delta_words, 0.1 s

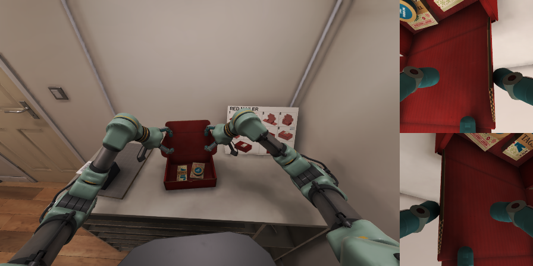R 50 428 485, -44 77 46, -90 -38 -22, 58, tips 0 -38 146, 31 18 146, -32 17 146. L -155 429 468, 37 77 53, -92 38 8, 63, tips 0 38 146, 34 -20 147, -36 -19 147. Base. Camera 633, 0 62 79, 100 0 0

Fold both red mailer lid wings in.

R right 18 up 12 away 5 tipaway 6 ccw 11 tipright 11 open 4t500499500i503502500m498502501 L left 19 up 12 away 1 tipaway 4 cw 11 tipleft 11 close 1t500499500i500500500m502500500 B500500500
